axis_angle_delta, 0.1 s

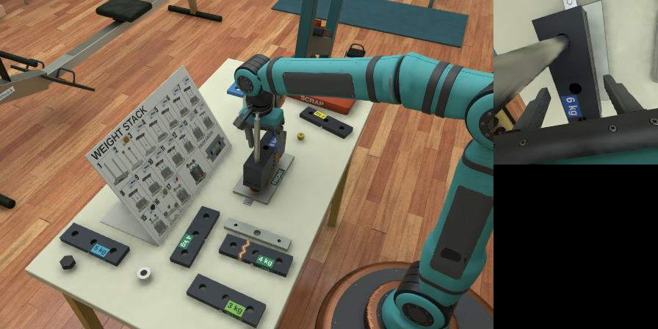R 518 284 119, -10 -11 -99, 71 69 -15, 78. Base. Camera -282 629 914, 67 -24 -71, -34 -94 0

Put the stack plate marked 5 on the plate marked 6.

position: 0.1 0.0 3.6
base: 0.0 0.0 0.0
